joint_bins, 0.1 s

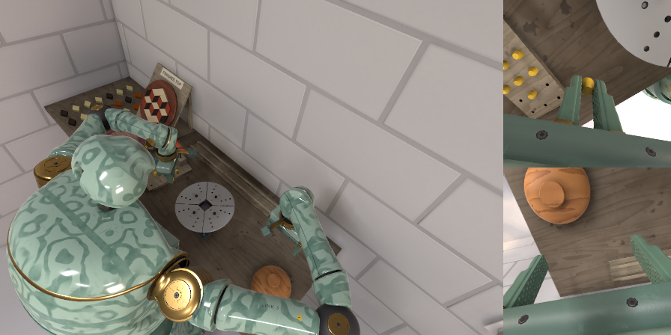R joints 130 71 -110 124 138 -111 95, 409 -320 192, 0 0 -100, 13 99 0, 99. L joints 90 42 -75 130 133 -127 -107, 382 151 140, 0 1 -100, -86 -51 -1, 15. Torso joints 257. Base. Camera -29 -420 992, 58 33 -75, 59 -80 10

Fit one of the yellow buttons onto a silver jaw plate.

128 128 128 128 128 128 128 230 135 114 124 124 131 131 138 0 128 128 128 128
